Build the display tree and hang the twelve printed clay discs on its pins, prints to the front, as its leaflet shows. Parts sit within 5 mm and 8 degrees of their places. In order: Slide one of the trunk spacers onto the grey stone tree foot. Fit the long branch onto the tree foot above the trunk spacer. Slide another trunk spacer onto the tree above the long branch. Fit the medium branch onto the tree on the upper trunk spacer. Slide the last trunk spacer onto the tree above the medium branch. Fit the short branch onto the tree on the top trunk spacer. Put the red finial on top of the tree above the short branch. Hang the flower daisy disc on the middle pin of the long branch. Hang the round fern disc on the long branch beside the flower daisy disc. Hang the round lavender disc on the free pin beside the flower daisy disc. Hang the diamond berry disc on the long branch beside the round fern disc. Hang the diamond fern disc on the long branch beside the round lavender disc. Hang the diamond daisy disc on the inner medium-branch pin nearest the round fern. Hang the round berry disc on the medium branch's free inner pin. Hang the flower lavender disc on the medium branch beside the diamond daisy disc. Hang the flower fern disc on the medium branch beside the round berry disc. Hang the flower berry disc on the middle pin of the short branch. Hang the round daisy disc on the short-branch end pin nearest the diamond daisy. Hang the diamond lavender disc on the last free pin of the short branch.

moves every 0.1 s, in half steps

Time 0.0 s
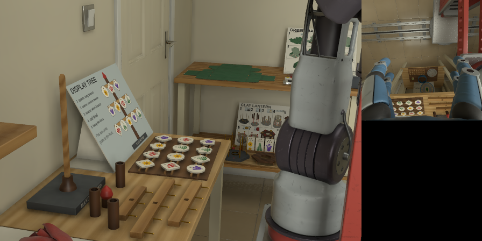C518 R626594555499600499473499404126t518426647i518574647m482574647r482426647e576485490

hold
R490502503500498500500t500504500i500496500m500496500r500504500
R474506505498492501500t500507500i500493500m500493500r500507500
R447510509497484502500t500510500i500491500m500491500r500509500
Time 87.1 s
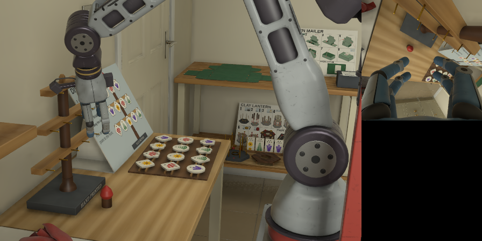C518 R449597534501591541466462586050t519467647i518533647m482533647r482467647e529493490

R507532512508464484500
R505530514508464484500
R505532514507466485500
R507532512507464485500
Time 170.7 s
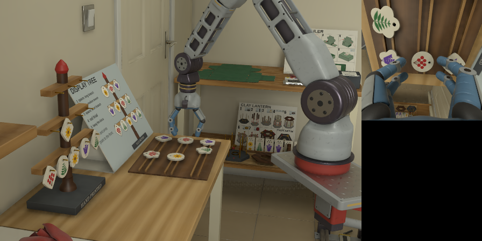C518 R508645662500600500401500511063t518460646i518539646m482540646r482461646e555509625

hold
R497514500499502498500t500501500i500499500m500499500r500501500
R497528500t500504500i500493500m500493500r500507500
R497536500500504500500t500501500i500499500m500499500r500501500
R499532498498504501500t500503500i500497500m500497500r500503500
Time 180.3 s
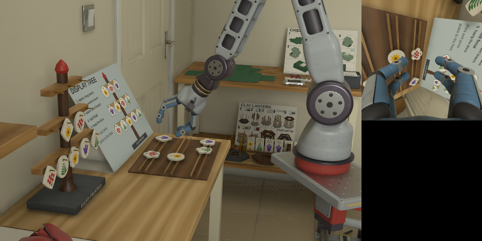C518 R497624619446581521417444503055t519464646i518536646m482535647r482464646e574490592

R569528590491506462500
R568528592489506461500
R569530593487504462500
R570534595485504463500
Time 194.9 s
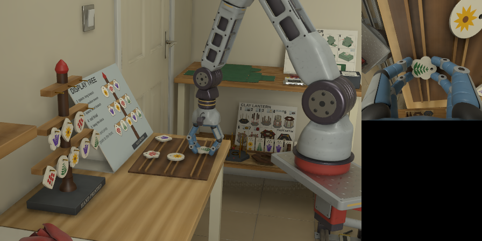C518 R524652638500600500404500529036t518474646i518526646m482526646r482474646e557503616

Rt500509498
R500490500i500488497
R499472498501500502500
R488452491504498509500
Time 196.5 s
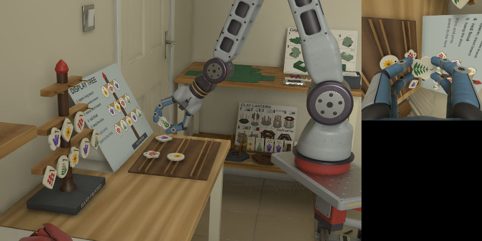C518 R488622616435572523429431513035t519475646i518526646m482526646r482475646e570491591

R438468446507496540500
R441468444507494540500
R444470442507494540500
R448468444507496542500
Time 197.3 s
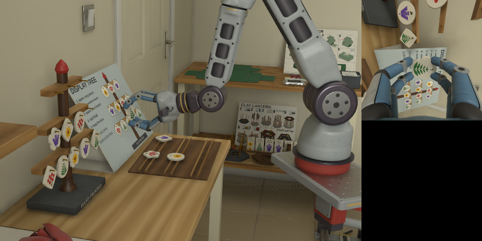C518 R465608594406525524475403503035t519475646i518526646m482526646r482475646e550501580

R444478454505498541500
R443484463502498533500
R450492472502498523500
R465496486
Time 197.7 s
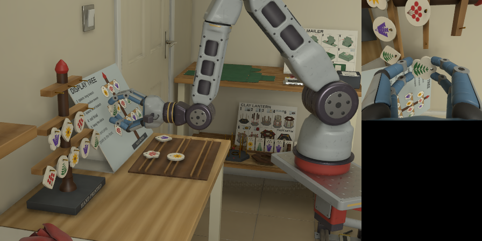C518 R454603586403502524498400500035t519475646i518526646m482526646r482475646e538510574

R481500494501500504500
hold
hold
hold
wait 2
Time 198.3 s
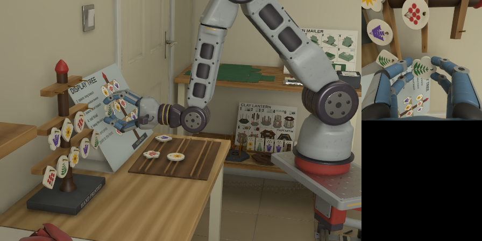C518 R451603586403500524500400500035t519475646i518526646m482526646r482475646e536512574

hold
R493506488
R485510473
R475514463
R474512465
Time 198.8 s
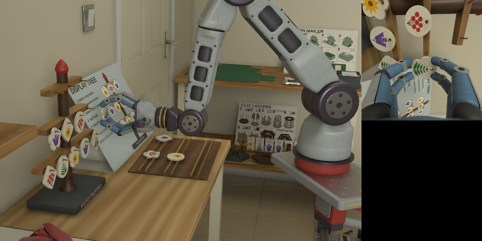C518 R449605581403500524500400499035t519475646i518526646m482526646r482475646e535514571

R471510471
R472508486
R473504497
R475500503
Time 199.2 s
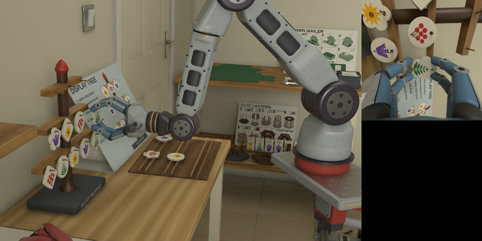C518 R443607578403500524500400500035t519475646i518526646m482526646r482475646e532516568

R478500507
R479500505
R487500502
hold
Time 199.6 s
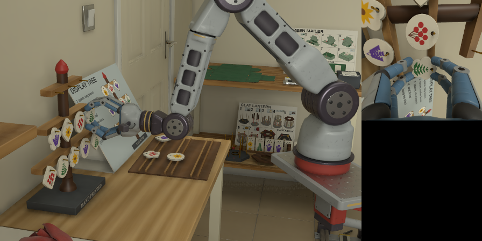C518 R439607579403500524500400499035t519475646i518526646m482526646r482475646e531517569

R498502501
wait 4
Rt500505499i501494499m501494499r501507499
Rt500501500i500499500m500499500r500501500
Rt500499500i500501500m500501500r500499500
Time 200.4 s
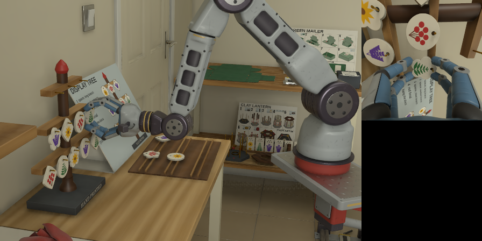C518 R439607579403500524500400500038t519474647i518528646m482527647r482473647e531517569

hold
Rt500499500i500501500m500501500r500499500
Rt500499500
Rt500495500i500505500m500505500r500495500
Rt500493500r500494500
Rt500496500r500496500
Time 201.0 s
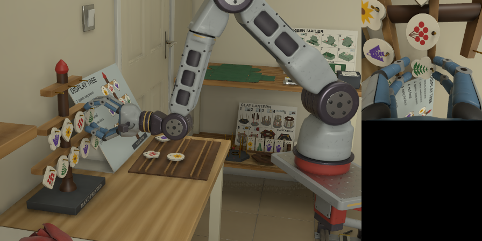C518 R439607579403500524500400500049t519467647i518532646m482532647r482468647e531517569

Ri500501500
R510500497t500498500i500502500m500503500r500497500
R530500493t500497500i500503500m500503500
R549504496500498493500r500497500
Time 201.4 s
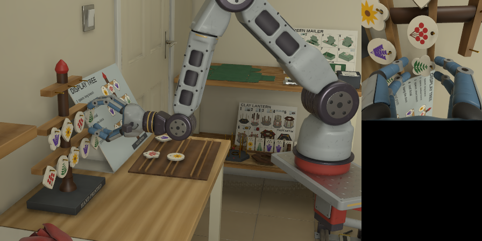C518 R443607578403501523499400500053t519465647i518534646m482535647r482465647e532517569

R560510508499496481500
R560514520497496470500
R550518528495498464500
R542518533493498460500
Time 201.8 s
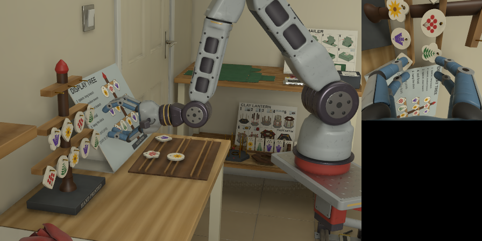C518 R454611582405521521479402502055t519464647i518535646m482535647r482464647e541508572

R537520537490498460500
R535520544490498460500
R533522548492498459500
R532522551492500459500
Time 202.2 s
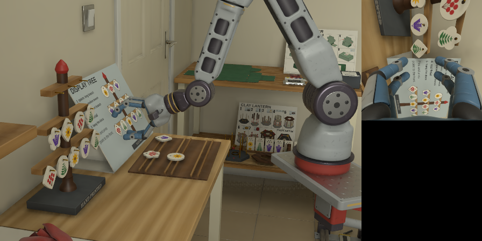C518 R461616591414548517452412507055t519464647i518535646m482535647r482464647e552500580

R530524550492500459500
R526526553493500460500
R525526554493500460500
R525528554493500460500
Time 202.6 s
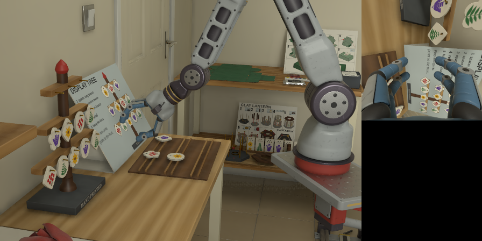C518 R467622601430570514430429511055t519464647i518535646m482535647r482464647e559496586

R522526553492500459500
R519528553492500459500
R519530553493500460500
R521532552493498460500
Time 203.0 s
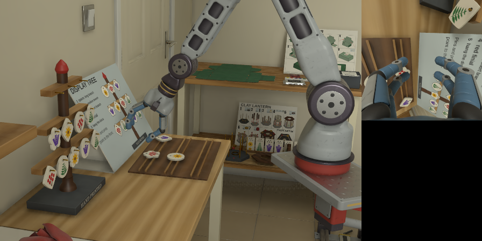C518 R472628611452587510414451514055t519464647i518535646m482535647r482464647e558497592

R520532550493496460500
R517534547493496460500
R517536543495496459500
R517540540495496459500
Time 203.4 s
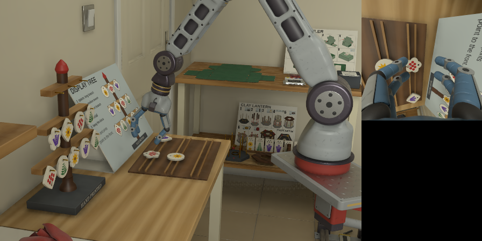C518 R477635620478598504403478513055t519464647i518535646m482535647r482464647e551502599

R516544538493496460500
R514546532495498466500
R510544520495500476500
R507532510498500487500
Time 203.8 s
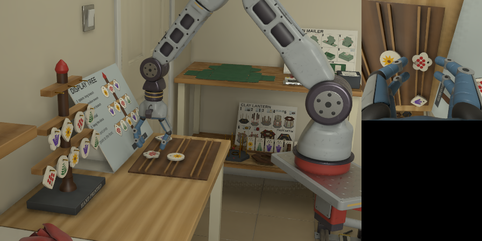C518 R480644625499600500401499512055t519464647i518535646m482535647r482464647e541510604

hold
R500504500
hold
hold
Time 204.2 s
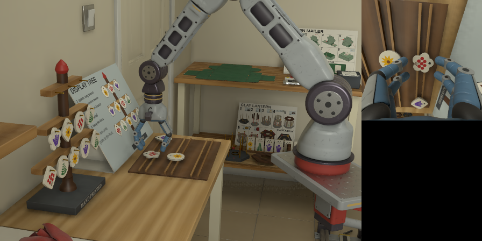C518 R480645626500600500401500512055t519464647i518535646m482535647r482464647e540512605

hold
R498514501t500502500i500499500m500498500r500502500
R500528503t500503500i500496500m500495500r500504500
R501538502t500507499i500490499m500490499r500510499
R500534500t500502500i500498500m500498500r500502500
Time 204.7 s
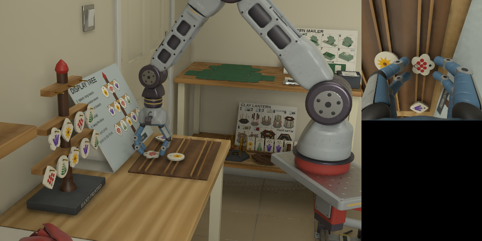C518 R480650626500600500401500512048t519468646i518531646m482531647r482469646e537514606

R500522500t500504500i500497500m500497500r500503500
Rt500504500i500496500m500496500r500504500
Rt500505500i500496500
Rt500505500i500496500m500495500r500505500
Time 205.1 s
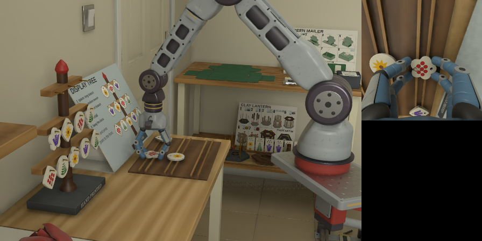C518 R480652626500600500401500512039t519472646i518527646m482527647r482473646e536516607

R500500500499500498500t500501500i500499500m500498500r500502500
Rt500504498i500493498m500493498r500507498
Rt500507498i500488497m500487496r500512497
Rt500509498i500486497m500486496r500513497
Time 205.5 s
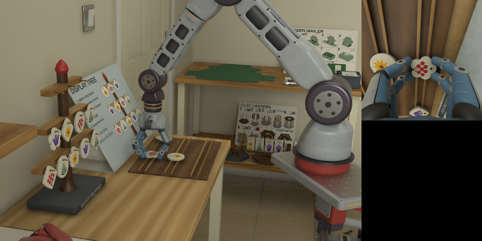C518 R480652626501600500401501512037t519474646i518526646m482526646r482474646e536516607

Ri500488497r500513497
R499490498501500502500
R499470498501500504500
R494448489503500510500
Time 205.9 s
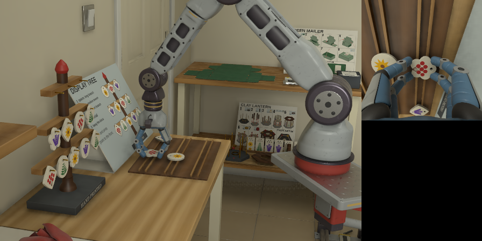C518 R480650626499600500401499512036t519474646i518526646m482525646r482474646e537514606

R487432472503500520500
R481428457505500531500
R479434451506500538500
R481442447504502539500
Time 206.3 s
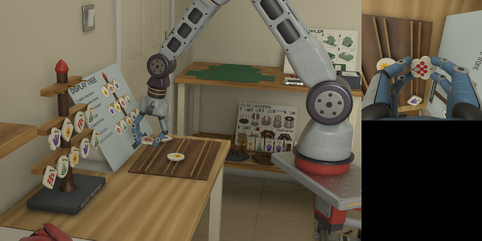C518 R476637619480598503403480512036t519474646i518526646m482525646r482474646e548504599

R481444444503502540500
R482444441505502541500
R481444437505502541500
R482444436507500540500
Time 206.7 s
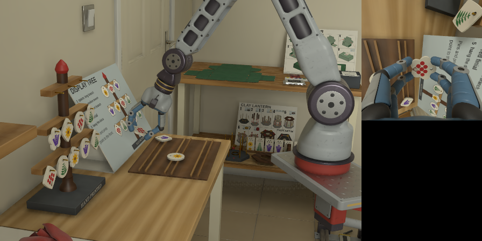C518 R471625607454588507413453512036t519474646i518526646m482525646r482474646e559496591

R484444435505500541500
R483444430505500541500
R483442426505500541500
R484442427507500540500
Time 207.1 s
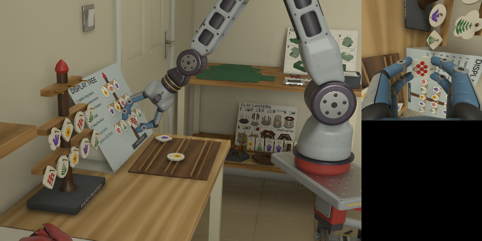C518 R467613594431572511429430510036t519474646i518526646m482525646r482474646e567492584

R485444429507500540500
R482444431508500541500
R479444431508500541500
R477444432507500540500
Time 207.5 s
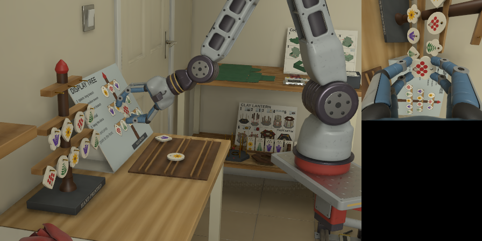C518 R463601580414549515451413505036t519474646i518526646m482525646r482474646e569492577

R474446435507502540500
R470448435508504541500
R465452436508506541500
R460454440507506540500
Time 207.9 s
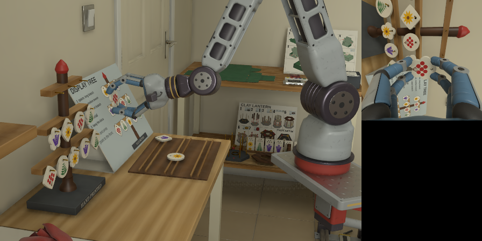C518 R457589567404523519477403501036t519474646i518526646m482525646r482474646e564494569

R453456443505506536500
R450466452503506530500
R452480466501504522500
R465492483
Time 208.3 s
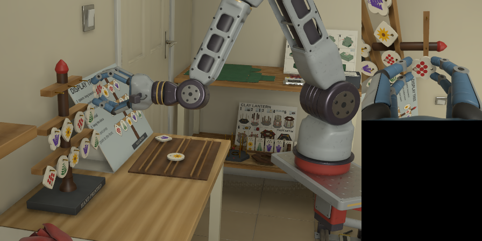C518 R447582558403502524498400499036t519474646i518526646m482525646r482474646e555500562

R482496493499500506500
hold
hold
hold
hold
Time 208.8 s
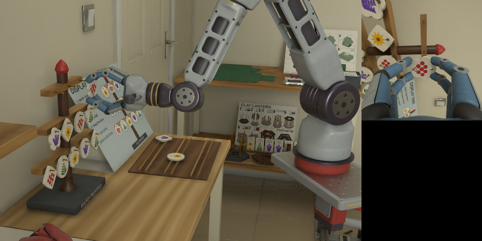C518 R445581557403500524500400500036t519474646i518526646m482525646r482474646e553502561

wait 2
R490506490
R483512480
R474516475500500497500
R473514477
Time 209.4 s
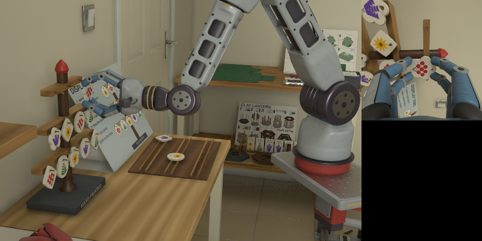C518 R442583554403500524500400500036t519474646i518526646m482525646r482474646e551504559

R472510486
R475506496
R478500504t499508497i501488497m501488497r501513496
R478500507
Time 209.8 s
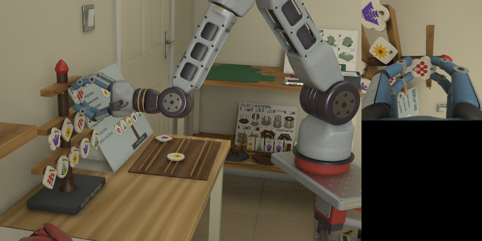C518 R437585552403501524499400500036t519474646i518526646m482525646r482474646e547506558

R479498505
R481500504
R488500501
hold
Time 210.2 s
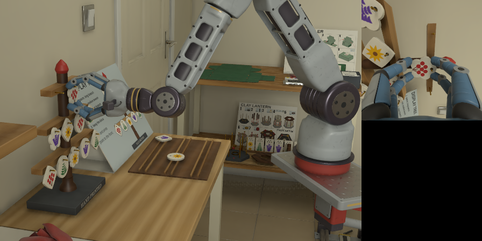C518 R433585553403501524499400500036t519474646i518526646m482525646r482474646e546507558

R500500500
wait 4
Rt500504499i500494498m500494498r500506498
Rt500499500i500499500m500499500r500501500
Ri500501500m500501500r500499500
hold
Rt500499500i500501500m500501500
Ri500501500m500501500r500499500
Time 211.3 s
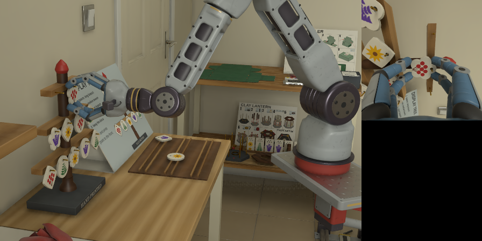C518 R433585553403501524499400500039t519472646i518527646m482527646r482472646e545507558

Rt500496500i500504500m500504500r500496500
Rr500495500
Rr500497500
Ri500502500m500502500
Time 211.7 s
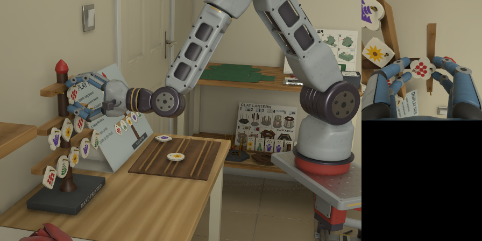C518 R433585553403501524499400500047t519468646i518531646m482531647r482468646e545507558

R509500498m500502500r500499500
R528500494
R550506498501498494500t500496500i500504500m500504500r500496500
R566516508502496486500t500493500i500507500m500507500r500493500
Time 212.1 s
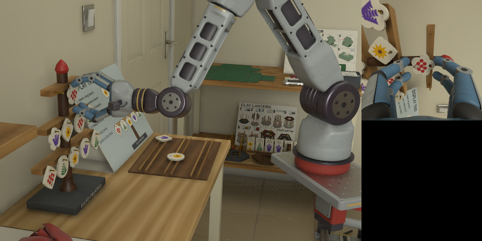C518 R438585552403502523498400500049t519467646i518533646m482533647r482467646e548505558

R570526528501492477500t500493500i500507500m500507500r500493500
R565532541500490470500
R559536553497492465500
R554540557494492462500
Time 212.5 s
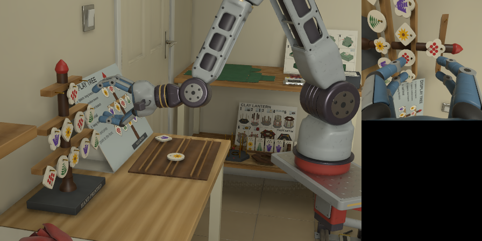C518 R452592560404520517479402499063t519460646i518539646m482539646r482461646e558498565

R552542561494494462500
R550544565494494462500
R548544569494496462500
R548544572493500460500
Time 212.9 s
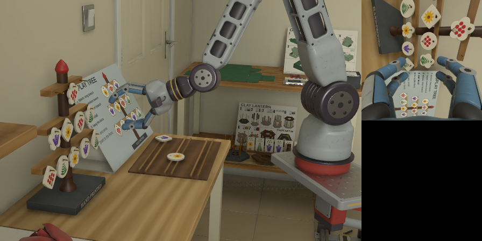C518 R462601572412545512455411502063t519460646i518539646m482540646r482460646e567492574

R546544573493502460500
R543546572493502460500
R545546574494502462500
R543544572493502463500
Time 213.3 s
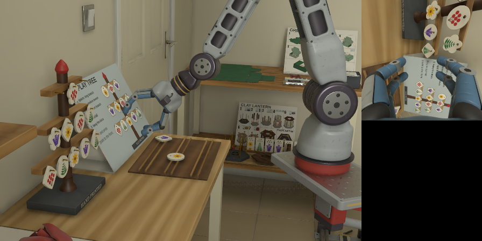C518 R472611587427568510433426506063t519460646i518539646m482540646r482460646e572491581

R545542571493504463500
R542544571493504460500
R543544568496504461500
R542544566496504461500
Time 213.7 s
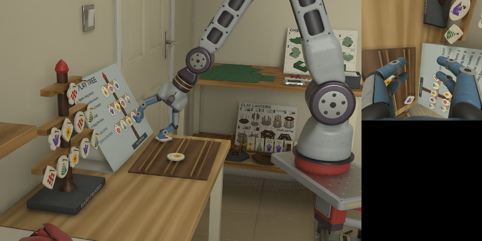C518 R482620600447585508416447511063t519460646i518539646m482540646r482460646e571491587

R542544561494504462500
R542546561494502462500
R540548557494502462500
R536548553496502461500
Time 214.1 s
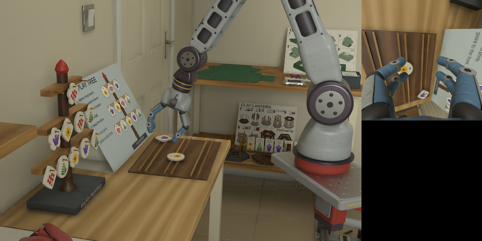C518 R491629612471596505405471514063t519460646i518539646m482540646r482460646e564494594

R534554547494502462500
R534558542494502465500
R528558534496502471500
R517550523497502480500
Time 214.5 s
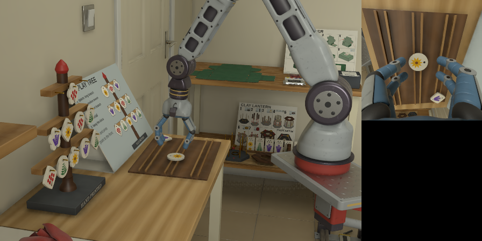C518 R498641621495600501401495516063t519460646i518539646m482540646r482460646e553501601

R507534510
R502516503
R500502500500500500500
hold
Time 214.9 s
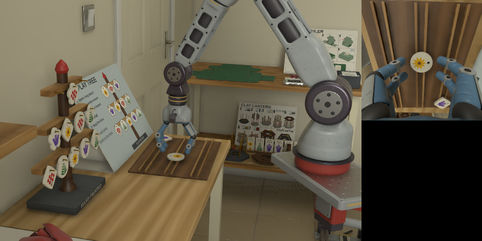C518 R499645622500600500401500516063t519460646i518539646m482540646r482460646e549504603

hold
hold
R500514500t500501500i500498500m500498500r500502500
R502528499499498498500t500505500i500493500m500493500r500507500
R502536499t500501500i500499500m500499500r500501500
